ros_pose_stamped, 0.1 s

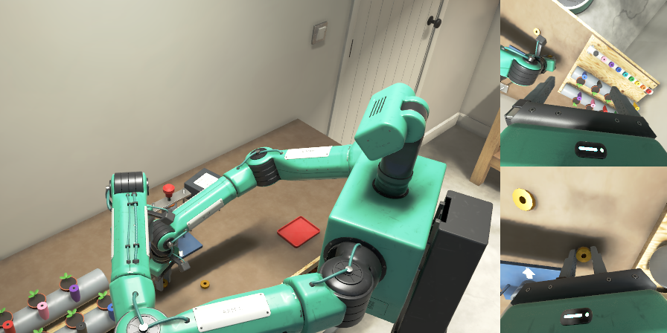R 621 68 30, 0 0 -100, 7 100 0, 28. L 585 242 350, 0 0 -100, 0 100 0, 110. Base. Camera 14 989 1346, 28 -74 -61, -91 -41 7
right_pose: {position: {x: 0.6208, y: 0.0680, z: 0.0300}, orientation: {x: 0.036, y: 0.999, z: -0.002, w: 0.002}}
right_gripper: {position: 0.0281}
left_pose: {position: {x: 0.5845, y: 0.2425, z: 0.3503}, orientation: {x: 0.000, y: -1.000, z: 0.001, w: 0.001}}
left_gripper: {position: 0.1100}
base: {forward: 0.0000, left: 0.0000, turn_left: 0.000}

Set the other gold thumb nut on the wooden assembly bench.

right_pose: {position: {x: 0.6209, y: 0.0688, z: 0.0149}, orientation: {x: 0.036, y: 0.999, z: -0.001, w: 0.003}}
right_gripper: {position: 0.0001}
left_pose: {position: {x: 0.5847, y: 0.2421, z: 0.3503}, orientation: {x: 0.000, y: -1.000, z: 0.000, w: 0.001}}
